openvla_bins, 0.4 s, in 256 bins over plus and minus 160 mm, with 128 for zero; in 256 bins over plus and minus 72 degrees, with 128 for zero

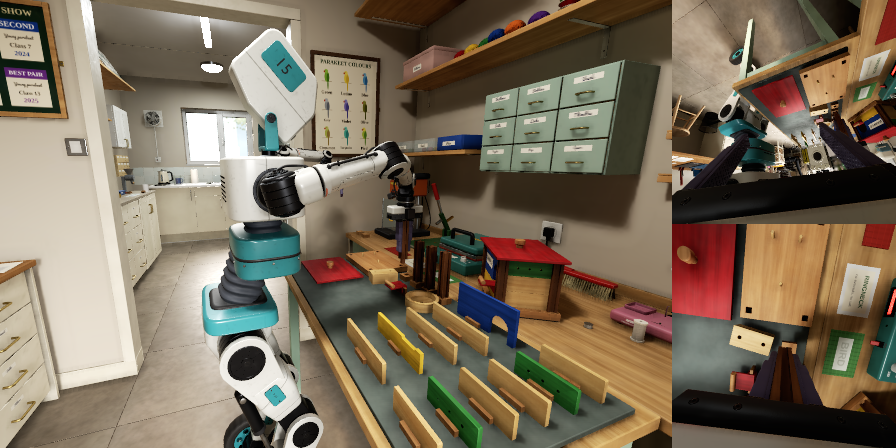R 260 93 1157, 1 98 20, 94 -7 32, 26. L -42 -147 1459, 5 82 -58, 100 -2 7, 128. Base. Camera 1240, 0 -98 -20

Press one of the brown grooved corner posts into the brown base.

59 126 152 128 128 128 1 128 128 128 128 128 128 255 128 128 128
